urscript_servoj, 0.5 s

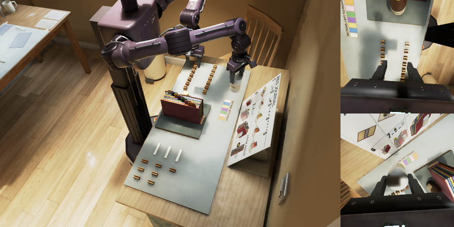R joints 111 -4 -118 63 -73 32 7, 559 22 235, 0 0 -100, -50 -87 0, 53. L joints 117 32 -114 137 -67 9 -78, 308 101 196, 0 -1 -100, -100 0 0, 51. Torso joints 823. Base. Camera 689 -930 1185, -30 54 -79, 92 37 -10
servoj([1.9405, -0.0681, -2.0674, 1.1037, -1.2671, 0.5521, 0.1149]) # right
rq_move(132) # right
servoj([2.0383, 0.5623, -1.9907, 2.3904, -1.1734, 0.1502, -1.3649]) # left
rq_move(137) # left
set_torso([0.823])
set_base([0.000, 0.000, 0.0000])

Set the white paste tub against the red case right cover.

servoj([2.2585, 0.0883, -2.1164, 1.4244, -1.2133, 0.7331, -0.1112]) # right
rq_move(155) # right
servoj([2.0380, 0.5586, -1.9895, 2.3886, -1.1739, 0.1508, -1.3629]) # left
set_base([0.000, 0.000, 0.0001])
